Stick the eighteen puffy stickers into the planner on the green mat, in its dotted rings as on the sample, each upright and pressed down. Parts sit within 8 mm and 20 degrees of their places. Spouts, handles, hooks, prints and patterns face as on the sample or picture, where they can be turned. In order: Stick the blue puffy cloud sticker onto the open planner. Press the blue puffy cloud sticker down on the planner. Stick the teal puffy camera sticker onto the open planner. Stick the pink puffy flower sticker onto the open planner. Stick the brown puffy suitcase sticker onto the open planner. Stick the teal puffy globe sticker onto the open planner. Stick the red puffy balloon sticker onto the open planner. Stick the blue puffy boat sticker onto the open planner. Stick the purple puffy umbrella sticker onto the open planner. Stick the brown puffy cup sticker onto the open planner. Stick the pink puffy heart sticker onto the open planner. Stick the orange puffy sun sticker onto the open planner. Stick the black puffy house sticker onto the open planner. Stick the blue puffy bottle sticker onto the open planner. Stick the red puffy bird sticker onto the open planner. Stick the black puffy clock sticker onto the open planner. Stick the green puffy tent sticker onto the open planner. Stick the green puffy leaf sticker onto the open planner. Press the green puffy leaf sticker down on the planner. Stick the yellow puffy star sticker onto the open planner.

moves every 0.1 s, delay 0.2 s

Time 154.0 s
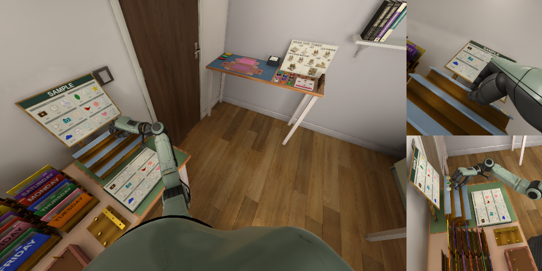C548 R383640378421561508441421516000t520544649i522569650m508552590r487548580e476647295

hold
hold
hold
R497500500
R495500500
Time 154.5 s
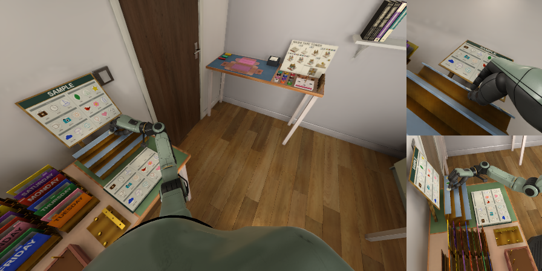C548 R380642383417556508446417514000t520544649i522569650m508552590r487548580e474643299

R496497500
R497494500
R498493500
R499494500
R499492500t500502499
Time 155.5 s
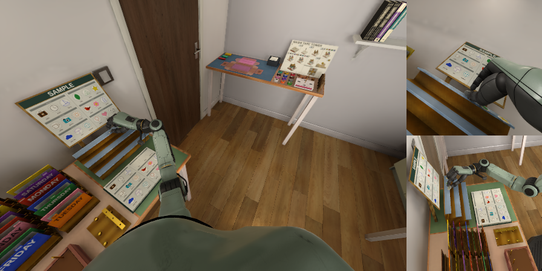C548 R380636383418557508444418515000t520544649i522569650m508552590r487548580e474643299

R528518477497503488500
R527526478497504487500
R525532480498504487500t500499500
R522534482498503487500
R520535483497503487500t501498500
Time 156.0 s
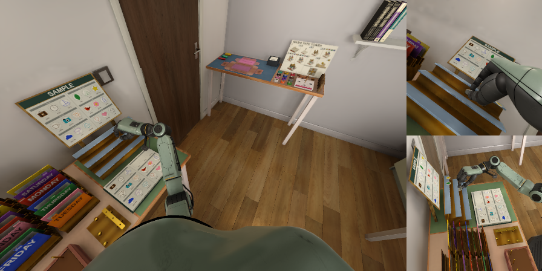C548 R394643372432573511430432522000t519546648i522569650m508552590r487548580e480652288

R518534485497504487500
R513528489498503489500
R509521493499502492500t500499501
R504512496
hold
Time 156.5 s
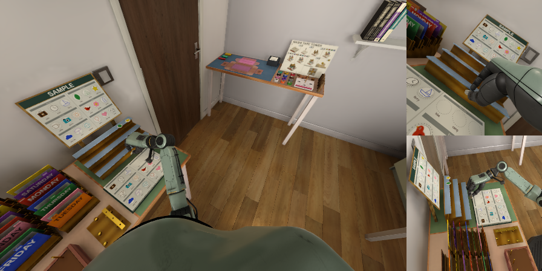C548 R405661364451587512419450530000t520544648i522569650m508552590r487548580e484658277

R500500500
hold
R501500500499500499500t500501500
R506504499498500493500
R512507499497500487500
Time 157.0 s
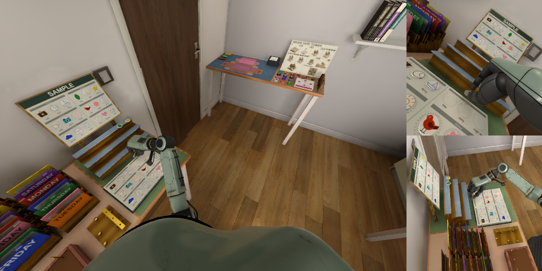C548 R406665363454588512417453531000t520543649i522569650m508552590r487548580e484659275

R513507498496500485500
R512506498496500484500t500500499
R510505499496500483500
R509505500495500483500
R505505500496500484500
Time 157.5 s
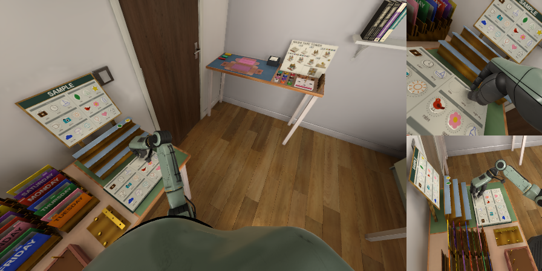C548 R413669362478597506408477533000t520544649i522569650m508552590r487548580e482657279

R501504500497500487500
R500503500498500492500
Rm500500499r500500499
Ri500499500m500500498
Rr500500498
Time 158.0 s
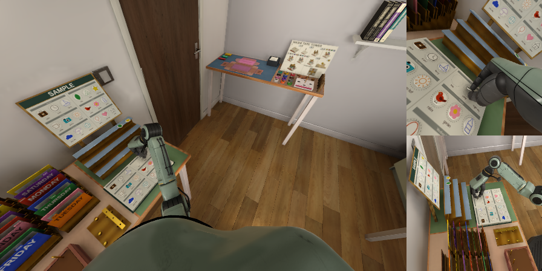C548 R416670362499600501406499534000t520544648i522569650m508552590r487548580e476652286

R502504499499500499500i500499500
R503504499499500498500t500498501i500501500
R503505499499500497500t500495501i500504500m500500501r500500501
R504505499t500493500i499506499
R504504499499500498500
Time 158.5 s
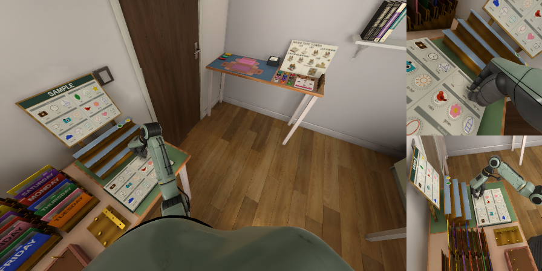C548 R416670362501600500406501534000t520542649i521571651m508552588r487548578e476652286

R505501498i499504500m500500501r500500501
R506498498
R506498497
R505499496
R503502498i500499500
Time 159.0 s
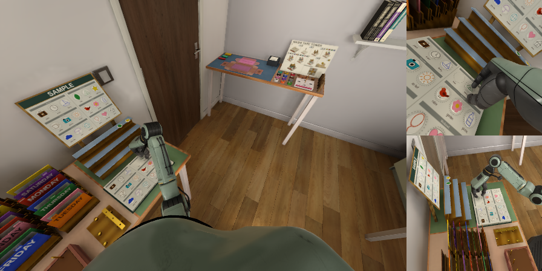C548 R419669360503600499406503534010t519536648i521577650m508553590r487548580e476652286

R501504500
R500505500
R500507500
hold
hold
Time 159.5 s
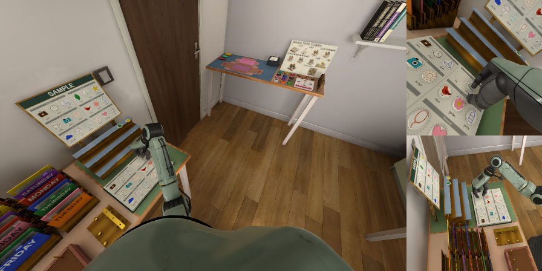C548 R420670360502600499406502534009t519536648i521576650m508553590r487548580e477653285

R500498500501501503500t500501500i500499500
R499489501503502508500t500504500i500496500
R496477505504503512500
R493469509505503514500t500504500
R488467514506503515500t499500500i500499500m500500499r500500499
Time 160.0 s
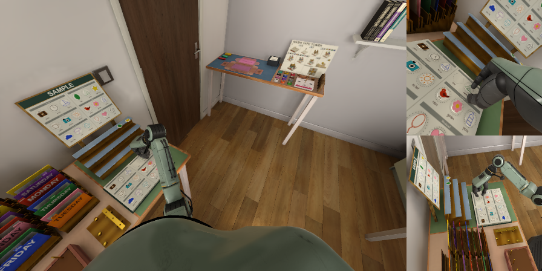C549 R419666360494600503407493536006t520538648i521573650m508553590r487548580e479654283

R484469518506504515500t500499500m500500498
R481473521506504516500t500501500i500499500m499500500r500500501
R480476522506504517500t500501500i500499500m500499500r500500499
R478478523506504517500m500500499r500500499
R477481525507504517500t500501500m500500501r500500501
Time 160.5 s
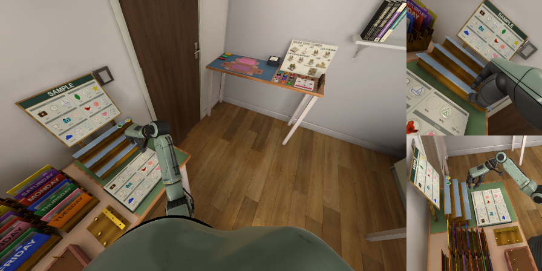C548 R410649370466593514416463539003t519540648i521571650m507552589r487548580e480653285

R475486526507504517500m500501500r500500501
R474490527506504516500m500500501
R476496525506504515500
R479501522506504513500m500500499r500500499
R482505518504503510500m500500501r500500501
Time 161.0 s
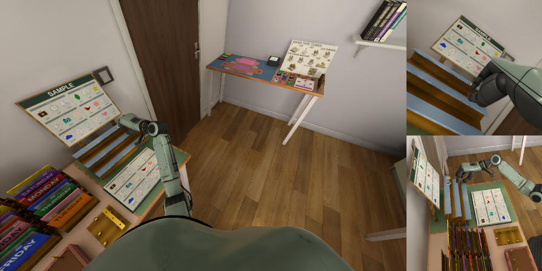C548 R395640385442577527434436539001t520541648i521571650m508553589r487548580e478652288

R484507515503502506500r500500501
R488506511m500500501r500500501
R491502506
R495500502r500500499
hold
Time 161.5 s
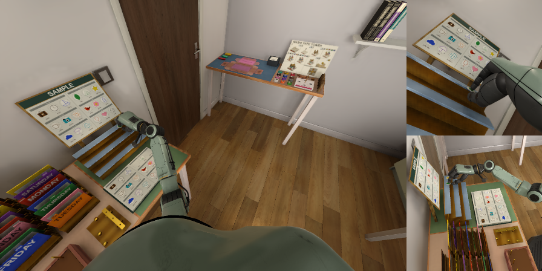C548 R387642393434567533444426538001t520541648i521571650m508552590r487548580e475649290

hold
R500499500500500501500t500501500i500499500
R500498500t500504500i500496500
R500497500500500500500
R499495500t500505500i500496500
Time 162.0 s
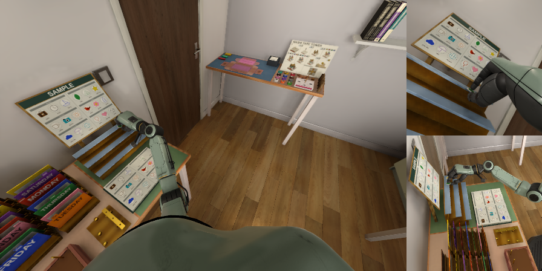C548 R386642394433567533444426538001t519541649i521570650m508552590r487548579e475649291

R499492501t500499500i500496500
R500489499t500499500i500496500
R504487493499500498500t500503499i500498499m500500499
R509488485498501497500t501508498i501496498m500500497r500500498
R514497474497501495500t501512497i501493497m500499496r500500496
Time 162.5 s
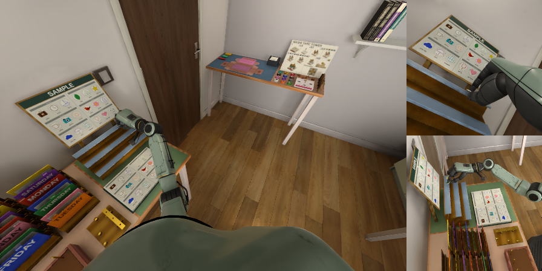C548 R386638393434567533444426538000t519542649i522564650m508553590r487548579e474648291

R516508464497500493500t501509497m500500496
R515518460496500492500i501492497m500500496r500500496
R513526459495501491500m500500496r500500497
R512531461495501491500i501491497m500500496r500500497
R511533463495500492500m500500496r500501497
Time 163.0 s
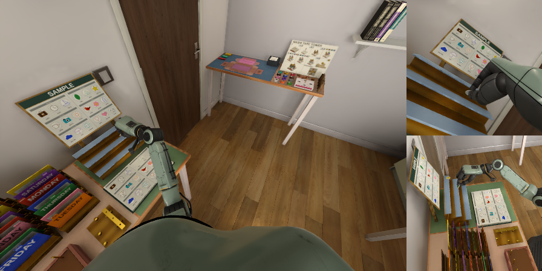C548 R394641376443576530437436543000t519547648i522563649m508552584r487549574e478655281

R509535465495500492500m500500496r500501497
R508536469496500492500t501508498i501492497m500500496r500501497
R507531476497500493500r500501497
R504525484497500494500m500501498
R501513493498500497500i501493497r500501498
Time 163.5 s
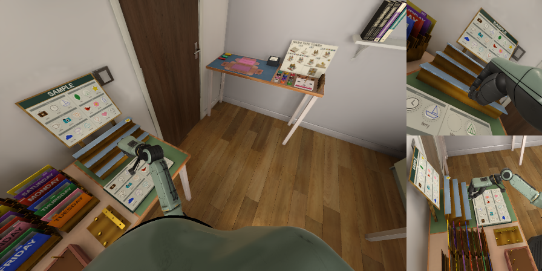C548 R400659357455586525429449548000t520546648i522563649m508553578r487550570e483662264

R501504498t500508498i501494498m500501499r500502499
Rt500504499i500497499r500501500
Rm500500501r500500501
R500500500499500499500t500503499i500497499
R505504498497500494500t500501500i500499500m500500501
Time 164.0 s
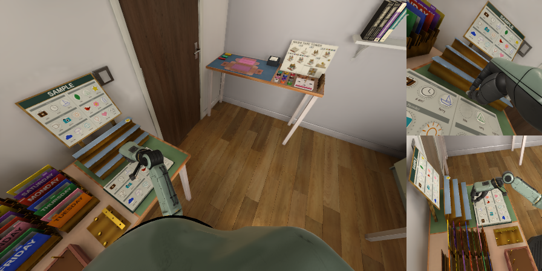C548 R401665354459588523427453550000t520546648i522563650m508554576r487552568e485663260

R511508496494500489500t500500499i500501500m500500499r500500499
R513508495492500486500t500499500
R512506495492500485500i500501500
R509505496492500485500t500499500i500501500
R507505497492500484500t500499500i500501500
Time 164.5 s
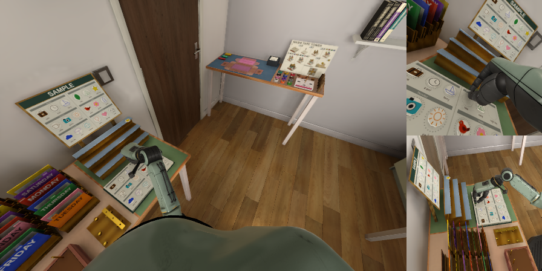C548 R406668352474596514421471553000t519545648i522564650m508554576r487551567e483662263

R505505498492500485500i500501500
R501504500493500488500
R500504500496500492500
hold
R501504500499500499500t501501500
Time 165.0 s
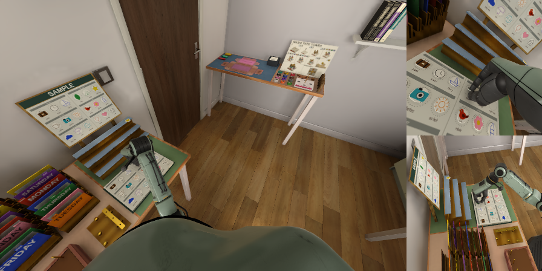C548 R410670350499600501417498556000t519543649i522566650m508554576r487551567e476658273

hold
Rt500500499i499501499
R502504499499500499500t501495499i499506499m500500502r500499502
R503504499t501491499i498511499m500500505r500499506
R503503499499500498500t500490500i498513500m500499505r500499506
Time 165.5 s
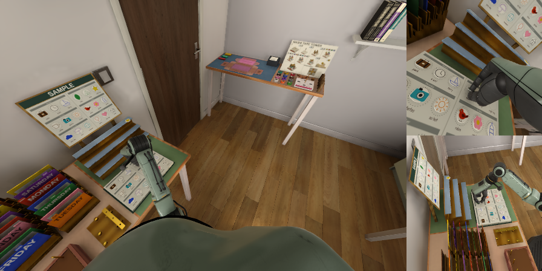C548 R410670350500600500417500556000t519543648i522567649m508554576r487551567e475657274

R503502498t499490501i497514502m500499508r500499507
R502501498499500499500t499496501i498514503m500499509r500498507
R501501500499500499500t499502501i498507503m500500506r500499505
R502498500i499504502m500500502r500500502
R504496499t500503500r500500499
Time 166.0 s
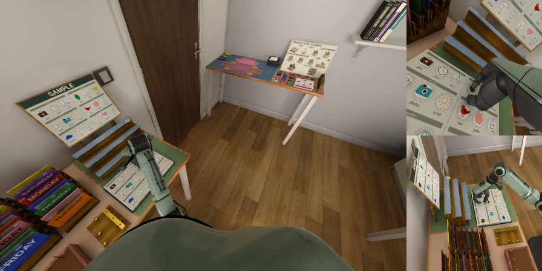C548 R411670349502600498417503556012t520533648i521576648m508552588r487548578e475657275

R505496499t500502500m500500499r500500499
R506498499
R504502499t500499500m500500502r500500502
R501506499t500501500m500500502
R499507500m500500501r500500501
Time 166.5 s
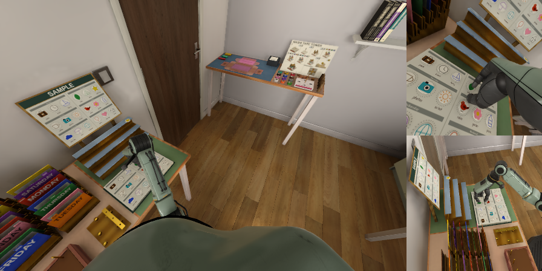C548 R414669348503600498417503556010t520537649i520578650m508552588r487548578e476658274

R500506500m500500499r500500499
Rm500500498r500500498
R500506499
hold
Ri500501501
R501505499
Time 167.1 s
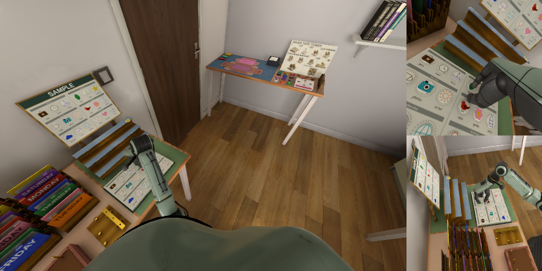C548 R414670349502600499417502556008t520538649i521577649m508552588r487548578e476658274

R500498499501498503500
R499489502502496508500t500501500
R498477510503495512500t500502500i500499500
R498470519504495514500
R496470527505494516500t499503500i500497500m500500502r500500502
R494473533505494517500t499505500i500495500
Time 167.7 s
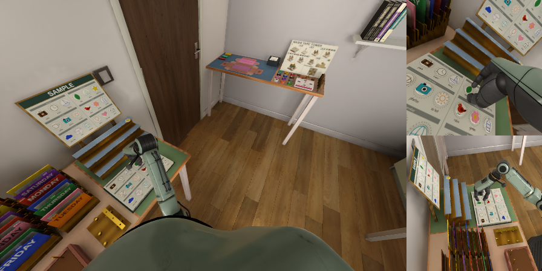C548 R413665350491600502415491551008t520538649i521578650m508552588r487548578e478658274

R493476536505494517500t500504500i501495500
R493479537505494517500i500494500
R493482538505494517500i500498500
R492484539506494517500t500501500i500499500m500500499r500500499
R491487539506494517500i500499500m499500500r499500500
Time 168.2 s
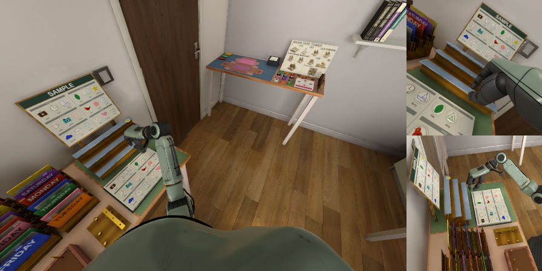C548 R408650368461592508417461539000t519543649i521572650m508552589r487548580e481653286

R491489539505495517500t500500499i500498500r500500501
R491492536505495515500t500499500m500500501r500500501
R491495532504496513500t500499500
R490497528504496512500
R491499524504497510500
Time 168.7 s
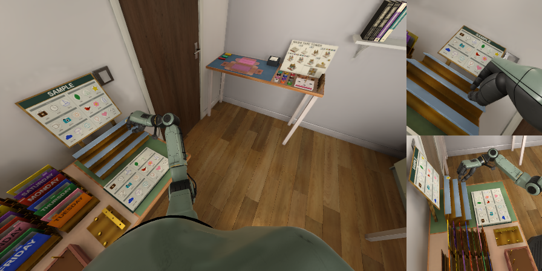C548 R403642389434574509429434525000t520544648i521569650m508552589r486548580e482643301

R492501521503498508500
R492502519502498508500
R492503516502498506500
R493505514502499504500
R493505512501499503500
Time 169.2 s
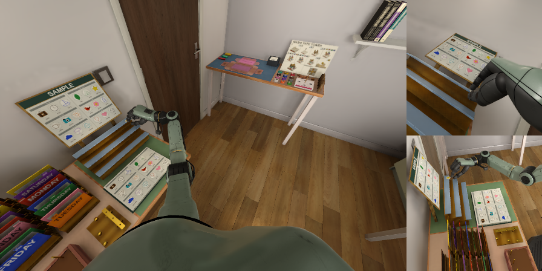C548 R397641403420560508442420517000t519543649i522569650m508552590r486548580e480631314

R496503506
hold
hold
hold
R498500500
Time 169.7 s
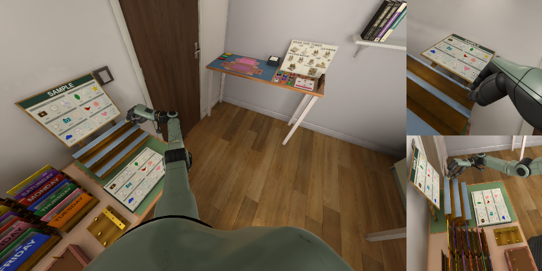C548 R395642407417556508446417514000t519543649i522569650m508552590r486548580e478621321

R496500501
R496497500
R496494500
R498494500
R498494500t500501500
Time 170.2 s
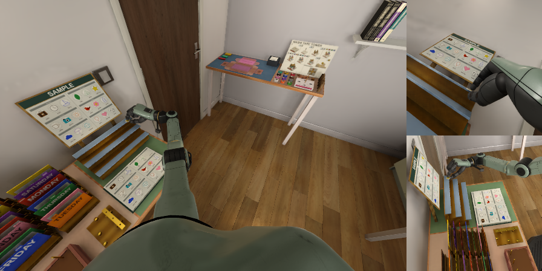C548 R393642408417556508445417514000t519543649i522569650m508552590r486548580e477620321

R499493500t500503500
R500490499
R504488494500501498500t501506499
R508488490500501496500
R511494485499502495500t500503499
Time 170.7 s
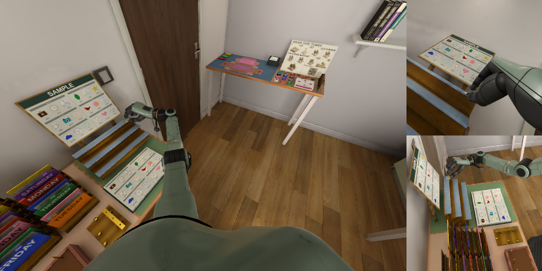C549 R393638407418556508445418514000t519541650i522569650m508552590r486548580e477621320

R512501481499502494500t500501499
R513507478498502493500
R514510476498502492500
R515518470498503490500t500499500
R516527466498504488500t500498500
